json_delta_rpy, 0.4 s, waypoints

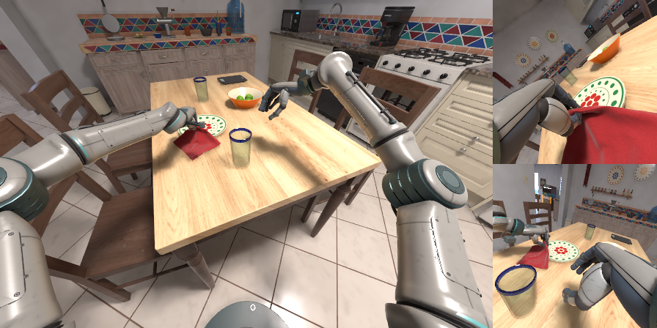R 677 -96 175, -12 49 -86, 85 50 17, 39, tips 15 21 122, 21 75 123, 4 75 123, -13 76 120, -28 77 107. L 763 196 72, 41 2 -91, -91 2 -41, 0, tips 15 -44 120, 22 -57 122, 4 -57 122, -13 -52 119, -28 -55 107. Camera 132 -3 439, 73 -3 -69, -4 -100 0

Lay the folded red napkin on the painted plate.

{"right": {"position": {"x": 0.5, "y": 0.1, "z": -0.4}, "thumb": {"thumb_x": 0.1, "thumb_y": -0.2, "thumb_z": 0.0}, "index": {"index_x": 0.0, "index_y": -0.3, "index_z": 0.0}, "middle": {"middle_x": 0.0, "middle_y": 0.1, "middle_z": 0.0}, "ring": {"ring_x": 0.0, "ring_y": 0.1, "ring_z": 0.0}, "little": {"little_x": 0.1, "little_y": 0.0, "little_z": 0.4}}, "left": {"position": {"x": 94.2, "y": -6.4, "z": -5.8}, "rotation": {"roll": -2.1, "pitch": -14.9, "yaw": 1.3}, "thumb": {"thumb_x": 1.3, "thumb_y": -9.1, "thumb_z": -4.0}, "index": {"index_x": -0.8, "index_y": 8.0, "index_z": -1.8}, "middle": {"middle_x": 0.2, "middle_y": 2.3, "middle_z": -0.9}, "little": {"little_x": 0.1, "little_y": 0.1, "little_z": 0.2}}}
